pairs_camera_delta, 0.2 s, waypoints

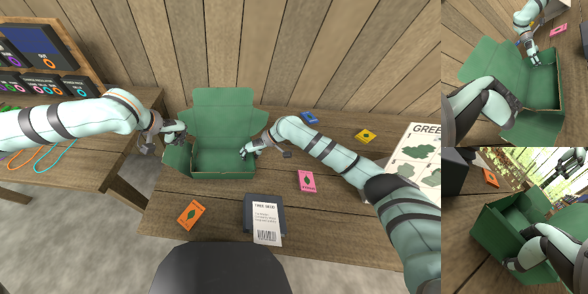R 119 48 620, -5 60 79, -100 -4 -4, 23, tips 13 20 104, 18 56 105, 3 54 106. L -127 -11 474, 0 60 80, -71 56 -42, 0, tips 18 -37 68, 15 -38 104, 5 -37 62. Base. Head 0 44. Camera 557, 0 -61 -80

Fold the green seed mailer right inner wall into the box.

R: position x=+3 y=+0 z=+0 rotation rx=+0.0 ry=-2.5 rz=+2.3 grip=-23 thumb thumb_x=+2 thumb_y=+24 thumb_z=-8 index index_x=-1 index_y=-14 index_z=-5 middle middle_x=+1 middle_y=-5 middle_z=-3 | L: position x=+0 y=+0 z=+0 thumb thumb_x=+0 thumb_y=+0 thumb_z=+0 index index_x=-1 index_y=-1 index_z=+0 middle middle_x=+0 middle_y=+0 middle_z=+0 | base forward=+0 left=+0 turn_left=+0.0
